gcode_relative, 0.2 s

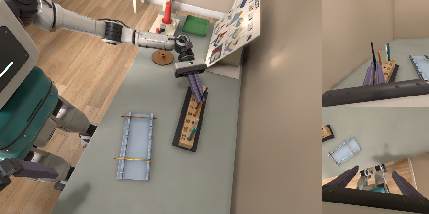R 280 -221 254, 4 9 -99, -52 -85 -10, 128. L 662 210 124, 45 -86 -24, -88 -47 0, 6. Base. Camera 542 -174 678, -4 49 -87, 98 20 7

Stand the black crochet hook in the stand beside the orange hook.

T2 G91 G1 X0.0 Y0.1 Z-3.9 A0.0 B0.0 C0.0 S0.0
